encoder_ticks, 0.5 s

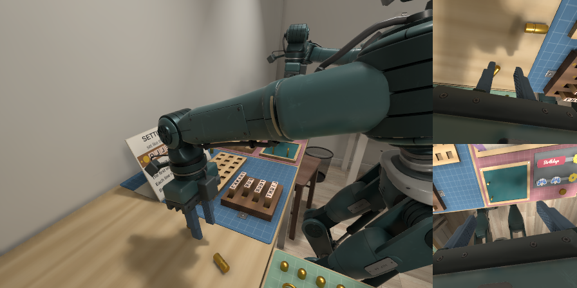R joints 95 39 -77 126 103 -101 88, 331 -118 232, 0 0 -100, 0 -100 0, 110. L joints 97 65 -116 86 -83 81 8, 432 428 61, -18 1 -98, -18 -98 2, 35. Torso joints 379. Base. Camera 281 717 387, 35 -84 -40, -92 -38 -1
3126,2497,1177,3477,3216,898,3047,110,3156,2789,728,3031,1109,2971,2144,35,379,0,0,2048

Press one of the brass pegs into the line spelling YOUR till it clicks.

3123,2497,1175,3479,3212,900,3048,110,3130,2844,742,2970,1248,2964,2597,35,381,0,0,2048
